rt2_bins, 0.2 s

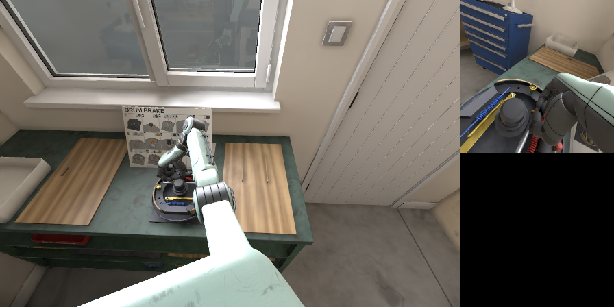R -5 623 77, -4 -33 -94, -95 30 -6, 2, tips 22 41 129, 24 72 130, 8 52 89, -14 48 80. Base. Head 70 48. Camera 57 74 804, 23 63 -74, 94 -34 0

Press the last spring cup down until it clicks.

0 128 128 124 128 128 128 249 128 128 128 128 128 128 128 128 128 128 128 128 128 128 128 128 128
